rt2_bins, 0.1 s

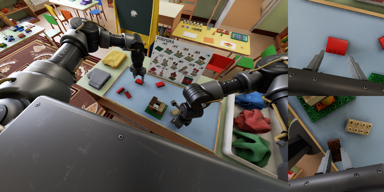R 338 -122 66, 0 0 -100, 90 -44 0, 25. L 584 225 73, -1 0 -100, -18 -98 0, 63. Base. Camera 128 20 670, 47 16 -87, 33 -95 0

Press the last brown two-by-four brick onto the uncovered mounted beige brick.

0 133 137 138 128 128 102 255 128 128 128 128 128 128 110 128 128 128
